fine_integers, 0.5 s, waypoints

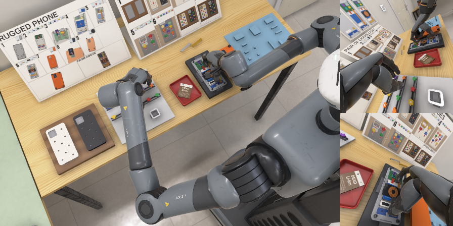R 479 -53 38, -4 7 -100, 94 -34 -6, 27, tips 18 16 108, 27 75 109, 6 44 75, -13 40 67. L 560 211 104, 4 -18 -98, -49 86 -17, 21, tips 17 -28 123, 25 -66 125, 6 -65 125, -14 -66 121. Base. Camera 62 438 1147, 32 -21 -93, -61 -79 -3
47907,-5263,3808,-25128,-17498,-144,2704,1761,1591,10781,2659,7530,10861,560,4361,7488,-1307,3983,6676,55971,21135,10396,7868,-30168,2866,2056,1704,-2834,12323,2521,-6568,12472,560,-6513,12468,-1428,-6606,12113,0,0,0

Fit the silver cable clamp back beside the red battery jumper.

49137,-5370,4506,-25910,-18056,-403,1548,1761,2592,10781,2571,6663,10862,560,4362,7500,-1322,3981,6688,56004,21128,10364,7869,-30164,2862,2076,1688,-2879,12330,2488,-6591,12476,560,-6498,12452,-1455,-6608,12116,0,0,-2
